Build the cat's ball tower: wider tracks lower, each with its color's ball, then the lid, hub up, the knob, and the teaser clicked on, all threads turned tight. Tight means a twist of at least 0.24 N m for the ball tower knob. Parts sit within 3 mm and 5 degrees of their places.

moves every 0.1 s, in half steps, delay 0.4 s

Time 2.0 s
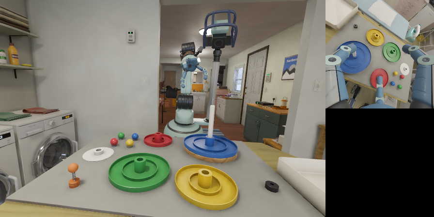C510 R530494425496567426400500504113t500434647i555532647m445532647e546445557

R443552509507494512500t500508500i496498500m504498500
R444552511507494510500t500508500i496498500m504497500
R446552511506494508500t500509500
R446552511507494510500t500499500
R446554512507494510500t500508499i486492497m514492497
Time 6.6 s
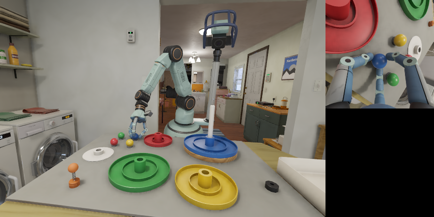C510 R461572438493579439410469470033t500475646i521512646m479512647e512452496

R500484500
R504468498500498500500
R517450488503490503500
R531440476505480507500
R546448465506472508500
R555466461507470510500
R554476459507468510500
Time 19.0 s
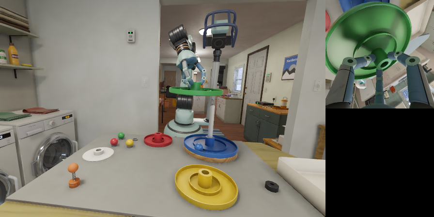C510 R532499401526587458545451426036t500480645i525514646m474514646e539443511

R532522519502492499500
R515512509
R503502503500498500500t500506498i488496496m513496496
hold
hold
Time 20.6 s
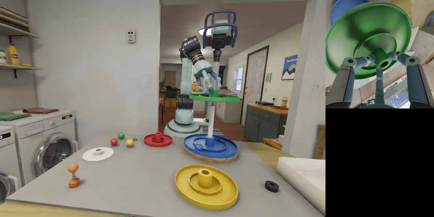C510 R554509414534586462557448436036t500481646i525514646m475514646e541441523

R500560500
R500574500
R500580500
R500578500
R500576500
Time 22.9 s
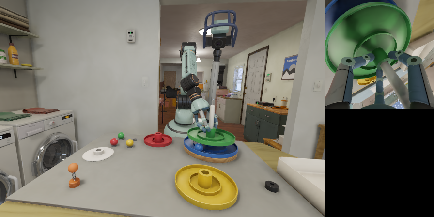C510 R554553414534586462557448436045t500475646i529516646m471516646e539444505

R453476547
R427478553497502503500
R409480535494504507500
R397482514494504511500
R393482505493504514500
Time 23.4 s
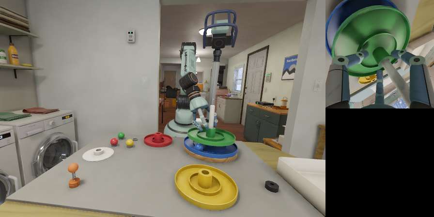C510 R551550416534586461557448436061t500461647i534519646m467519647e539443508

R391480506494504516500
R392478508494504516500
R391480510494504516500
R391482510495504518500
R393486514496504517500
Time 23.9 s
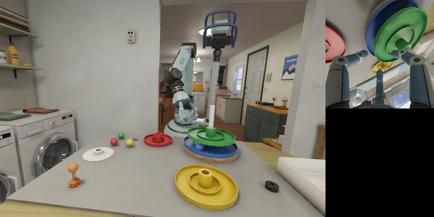C510 R527544424528585456559449438062t500461647i534519646m467519647e541442516

R390492517496504517500
R391500521498502516500
R394510522499502518500
R396520526499502518500
R398530527499500518500
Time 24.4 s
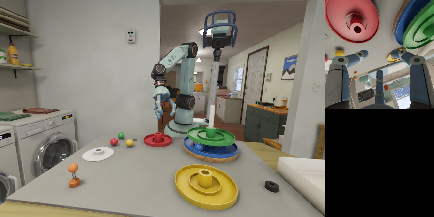C510 R497539427514586451564454438062t500461647i534519646m467519647e540442513

R402542530501500517500
R410554528502500514500
R414564529502500514500
R422568527502500514500
R437562525503500512500
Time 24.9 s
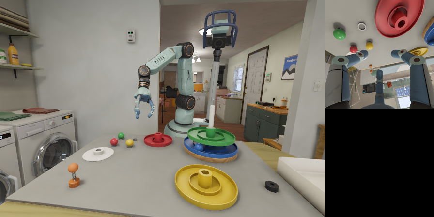C510 R469543434501586449570463439062t500461647i534519646m467519647e531445506

R454548520501500508500
R472528512
R489512505502500504500
hold
hold
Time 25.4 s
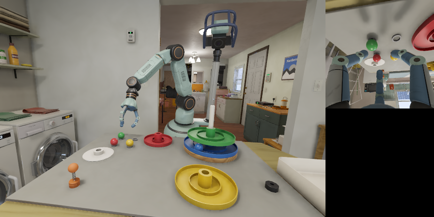C510 R446559441491586450574472439062t500461647i534519646m467519647e514451499

hold
hold
R499512494t500506500i496498500m504498500
R498526490
R497536488t500506500i496498500m504498500
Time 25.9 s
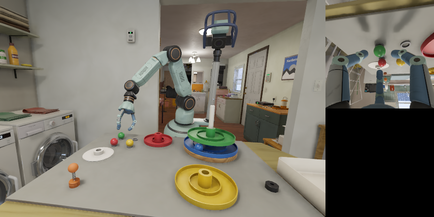C510 R443563443489586451575475439062t500461647i534519646m467519647e510452498

R498538486t500506500i496498500m504497500
R500532489t500506500i496498500m504497500
R499520494t500506500i496498500m504498500
R499510498t500506500i496498500m504498500
Rt500506500i496498500m504498500
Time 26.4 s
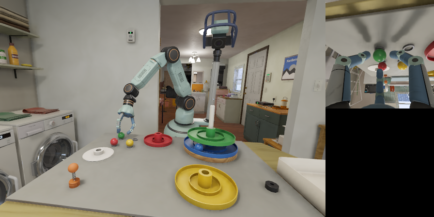C510 R442568441489586451575475439052t500467647i530517646m470517647e508454496

R500500500t500506500i496498500m504498500
Rt500506500i496498500m504498500
Rt500500499i496498500m500499500
Rt500502499i500499500m501499499
Rt500506498i496497499m506496498
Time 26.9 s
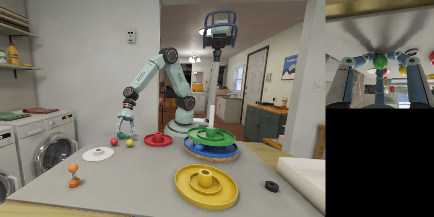C510 R442572440489586451575475439037t500477647i524514646m476514647e505456494

Rt500510497i492495497m511494496
Rt500508497i492496497m509495497
hold
Rm508494497
hold
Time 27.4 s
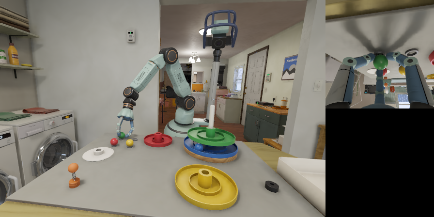C510 R442572440489586451575475439033t500479647i522513647m477514647e505456494

R500498500
R500484500
R505468496499502498500
R526454484499506494500
R551448471500508489500
R572456460503512486500
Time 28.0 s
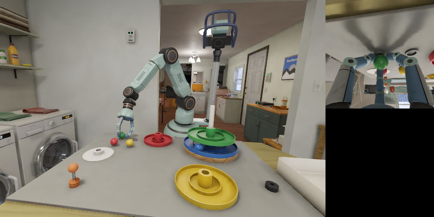C510 R442572440489586451575475439032t500479647i522513647m477514647e505456494

R584470453504514483500
R588474451503514481500t500508497i491495496m510494496
R589472455503516481500i490494496m511493496
R591470458503516481500t500509496i489493495m512492495
R593468458503516481500
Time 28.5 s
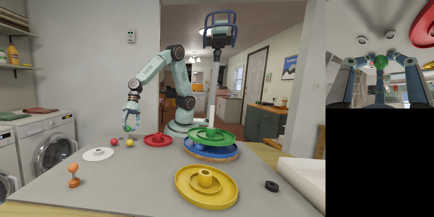C510 R454560433493588452567469433032t500479647i522513647m477514647e515451496

R592472460504514483500
R593472462504514483500i489494495
R595474463505516482500
R596476465506516484500
R597482467506516484500
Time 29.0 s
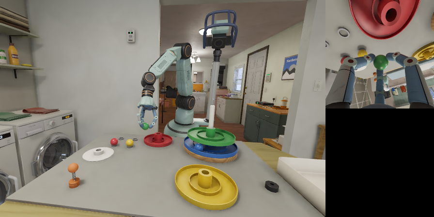C510 R480553421500590456551462423032t500479647i522513646m477514647e528447499

R600486470506516484500
R599492472507516486500
R600498474507516486500
R598504475505516487500
R593510477506514489500
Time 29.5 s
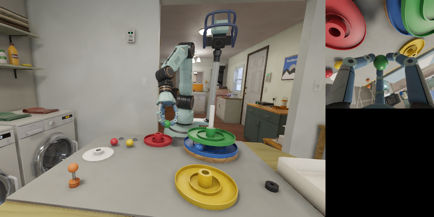C510 R506546411507592461533461414032t500479647i521513646m477513647e535445503

R570510485505510491500
R544506492504508494500t500508497i491495496m510494496
R520502496t500507498i492495497m509495497
Rt500506498i493496497
R500500500499500498500
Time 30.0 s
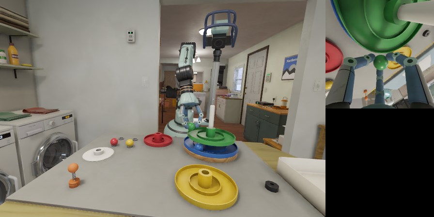C510 R533547405511593465516464408032t500479647i521513646m477513647e538446501

hold
hold
R501512502
R502524504
R502528504
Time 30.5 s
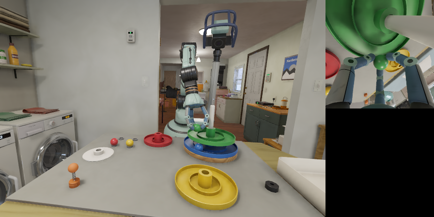C510 R537548404512593466513464407032t500479647i522513646m477514647e538446500

R501524502
R501520502
R501516502
R500510500
hold
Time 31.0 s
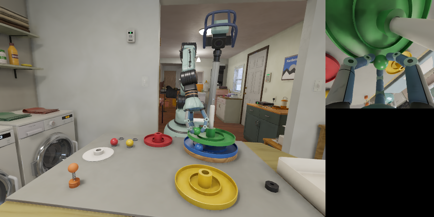C510 R537553405512593466513464407032t500479647i522513646m477514647e538446498

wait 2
R500498500t500503499i496498499m504497499
Rt500499500i499500500m501500500
R500498500t500498500i502501500m498501500
Rt500496500i504502500m497502500
Rt500491500i506503500m494503500
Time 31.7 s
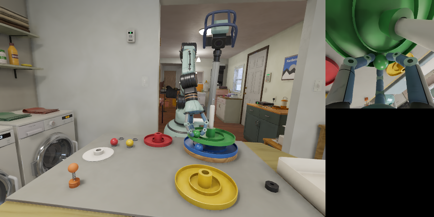C510 R537555405512593466513464407032t500479647i522513646m477514647e538447496

Rm496502500
Rt500495499i501500500m500500499
R498492501t500491499i506503500m495503499
R499478503t500490500i508505500m493504500
R496454502
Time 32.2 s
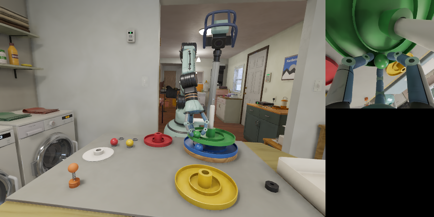C510 R537555405512593466513464407041t500474647i525515647m474516647e538447497

R491424500500502500500
R479418481499506503500m498501500
R465432450497514503500
R459462422494518502500
R463492405493518503500
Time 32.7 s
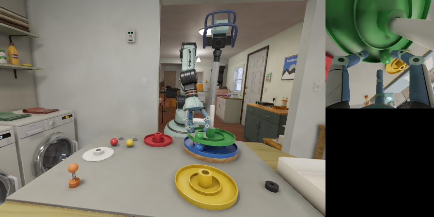C510 R536550405512593466513464408062t500461647i534520647m467520647e538446500

R472520401493516503500
R489542404493512503500
R501558408493508503500
R513566414491506504500
R522570416491504504500
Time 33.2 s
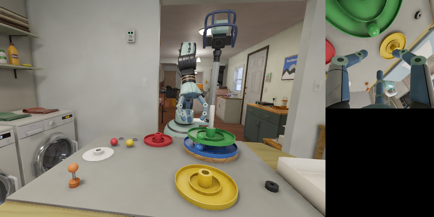C510 R528535390505592462502461408066t500460647i536521647m465521647e537448494

R531568421493504503500
R530560434494502501500
R526542454494500501500
R515524474
R509510490
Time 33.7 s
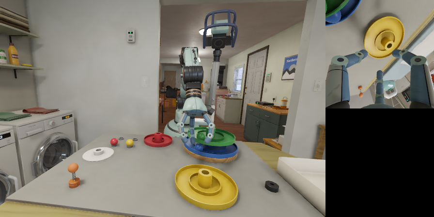C510 R528550365499590456496456410066t500460647i536521647m465521647e536461472

hold
hold
R500500500
hold
hold
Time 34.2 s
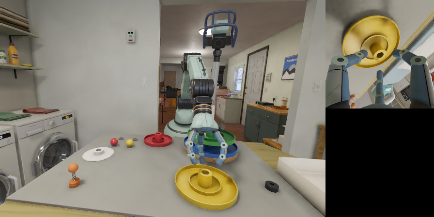C510 R533560353498588453496453412066t500460647i536521647m465521647e538470462

R498512496t500505500i496497500m504497500
R498522494t500506500
R499530492t500506500i496497500m505497500
R499534492t500506500i495497500m505497500
R499530494t500506500i495498500m505497500
R500520496t500506500i495498500m505497500
R499508498t500506500i495497500m505497500
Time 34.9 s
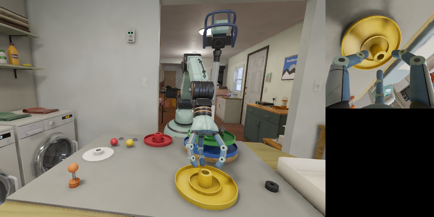C510 R533562353498588453496453412059t500463647i533519647m467519647e538471461

Rt500506500i495497500m505497500
R500500500t500506500i498499500m501500500
Rt500506499i500500499m500500499
Rt500501499i498499499m503499499
Rt500503499i493496498m508496498
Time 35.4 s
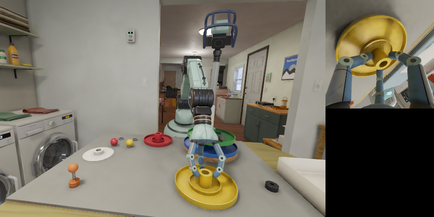C510 R533569351498588453496453412044t500472647i527516647m473515647e537474458

Rt500506497i488493496m512493496
Rt500509497i486492495m514492495
Ri487494495
Rt500508497
Rm513494495
hold
R500498500
R500484500
R501464502
R505438511500498500500
R509414525500496500500
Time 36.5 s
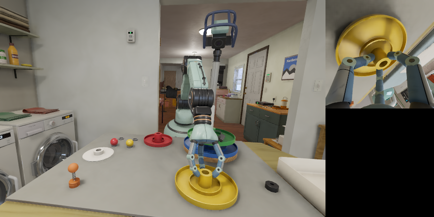C510 R533569351498588453496453412037t500478646i525514646m475514647e537474458

R513406540501494502500
R517406549503494501500
R518408551502492499500i487495496m514494495
R517410549502492499500
R518408551503492501500
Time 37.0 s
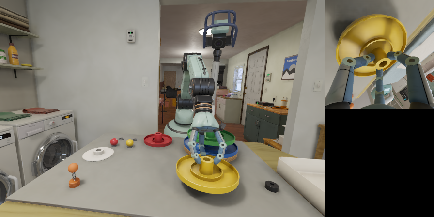C510 R534556354499588453497453412037t500478646i525514646m475513647e538468463

R520406552503492501500
R520408552502492499500
R519410553502492499500
R518412557503490501500
R520414561503490501500i486496495m514495495
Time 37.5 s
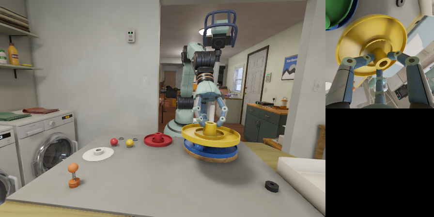C510 R539531368501589454504454411037t500478646i525514647m475514647e539455480

R523422564504488498500
R527428571504486498500
R529448581503486501500
R531470591503484501500
R530506589504482500500
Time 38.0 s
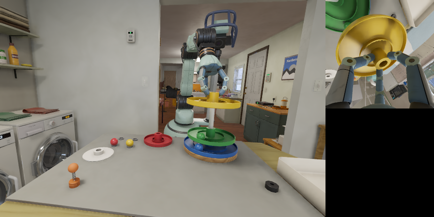C510 R544506383505589455512455411037t500478646i525514647m475514647e540447498

R525534578504484498500
R519538555502488499500
R513528534502492499500
R505514515
hold
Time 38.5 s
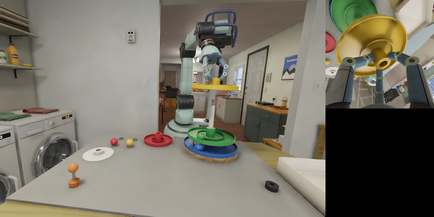C510 R552496406511590459524457413037t500478646i525514647m475514647e539442518

hold
hold
R500500500
hold
hold
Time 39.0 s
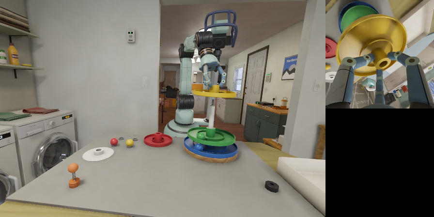C510 R555502414514591460529458414037t500478646i525514647m475514647e538441526

R500514500496500500500
R497528499493500499500
R498538501495500498500
R500542500
R500538500
R498532501
R498536501t500507497m515496495
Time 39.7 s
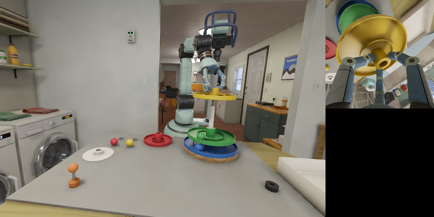C510 R555506414515589457529455416037t500478646i525514647m475514647e538441526

R500542500
R502556499
R500568500
R500572500
R500572500
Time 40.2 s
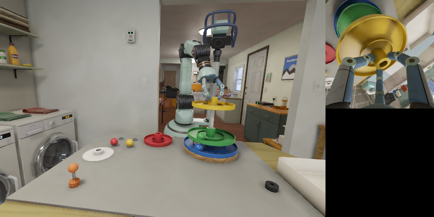C510 R555517414515589457529454416037t500478646i525514647m475514647e539441525

R500556500
R500540500
R500526500
R501518502
R500508500
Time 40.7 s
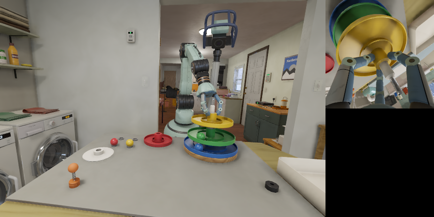C510 R555536414515589457529455416037t500479646i525514647m475514647e539442519

R500502500
hold
hold
Rt500503499i493498498m507498498
R500498500t500500501i499500500m501500500
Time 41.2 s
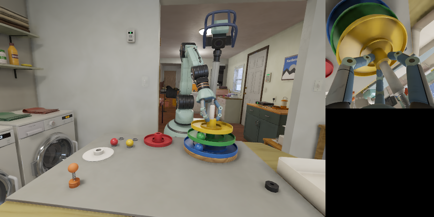C510 R555541414515589457529454416037t500479646i525514647m476514647e539442516

Rt500498500i502501500m498501500
Rt500496500i503502500m497502500
Rt500488499i507504499m493504499
Rt500489500i506504500
Ri502501500m498502500
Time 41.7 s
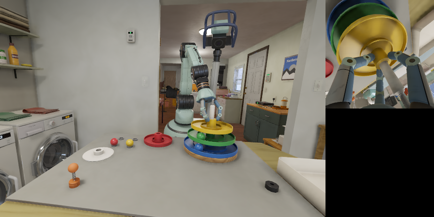C510 R555541414515589457529454416039t500478647i526515647m474515647e539442516

R499496503t500493500i502502500m497502500
R496488511
R489482529
R476478556500502500500
R460484568501508497500
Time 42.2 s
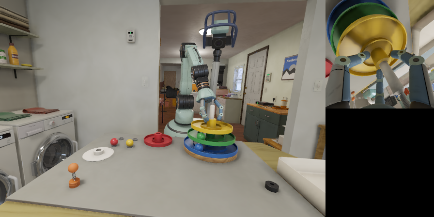C510 R555541414515589457529454416056t500466646i532518647m468518647e539442516

R442498552500520491500
R427510527500528489500
R424514511502532488500
R427516508502532488500
R426514506499534487500
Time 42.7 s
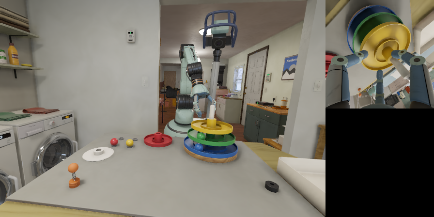C510 R548537426515589456524454415062t500461646i534520647m466520647e540441529

R425512504499534487500
R425512502499534487500
R422512501499532487500
R423514499499532487500
R424514496497532488500
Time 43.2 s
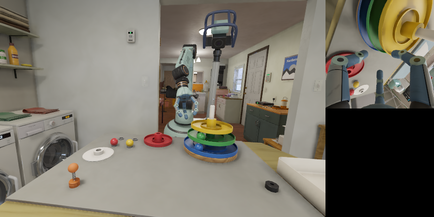C510 R528540429512587452492452413062t500461646i534520647m466520647e545441530

R422514497497532488500
R420516496496532486500
R420518491496532486500
R416522488496532486500
R414528487495532485500
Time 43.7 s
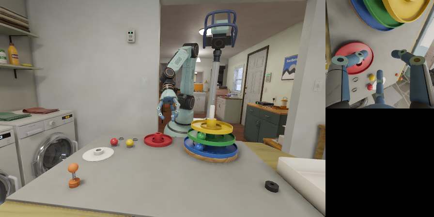C510 R507543429508584447460454421062t500461646i534520647m466520647e545442520

R413532485495532485500
R412538484494530485500
R412546479494528485500
R417550479494526485500
R428544481495522489500
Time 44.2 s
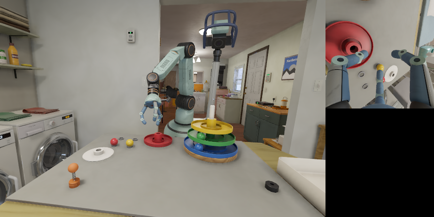C510 R483549426503582443432460439062t500461646i534520647m466520647e534444507

R448534486497516493500
R470520491496510495500
R488508497497506499500
hold
hold
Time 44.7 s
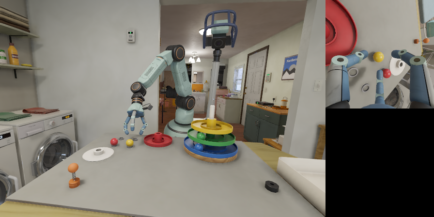C510 R461561420500579438415468459062t500461646i534520647m466520647e516452494

hold
hold
R502512495t500504500i496497500m504497500
R502524488
R502534484t500504500i496497500m504497500
R502538484t500504500i496498500m504498500
